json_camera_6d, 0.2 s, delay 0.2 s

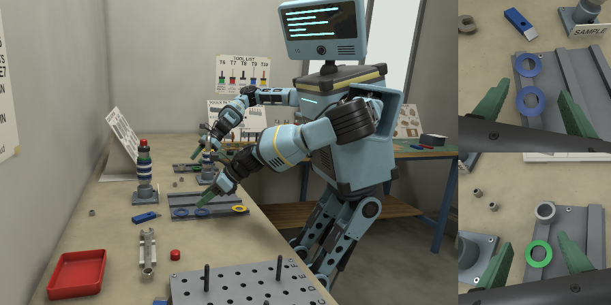R -150 30 1415, -60 76 -23, -59 -23 78, 61. L -86 150 976, -73 63 26, 12 -25 96, 67. Base. Camera 463, 4 -97 -26
{"right": {"position": [-0.150, 0.030, 1.415], "rotation": [-0.539, -0.604, -0.588, -0.589, -0.229, 0.775], "gripper": 0.061}, "left": {"position": [-0.086, 0.150, 0.976], "rotation": [-0.673, -0.732, -0.110, 0.117, -0.252, 0.961], "gripper": 0.067}, "base": [0.000, 0.000, 0.000]}

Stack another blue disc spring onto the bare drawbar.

{"right": {"position": [-0.150, 0.030, 1.415], "rotation": [-0.538, -0.604, -0.588, -0.588, -0.231, 0.775], "gripper": 0.061}, "left": {"position": [-0.087, 0.167, 0.982], "rotation": [-0.672, -0.732, -0.110, 0.117, -0.251, 0.961], "gripper": 0.067}, "base": [0.000, 0.000, 0.000]}
